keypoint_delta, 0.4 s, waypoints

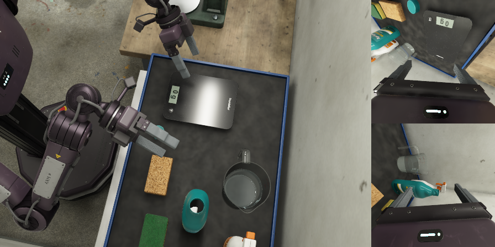R -42 755 208, 85 29 -44, 29 -95 -8, 110. L 16 850 481, 41 75 -52, 24 46 86, 110. Camera 1016, 0 94 33, 100 0 0

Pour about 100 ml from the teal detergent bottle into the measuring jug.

R485516484496520551495535482 L514522512511494487507484494
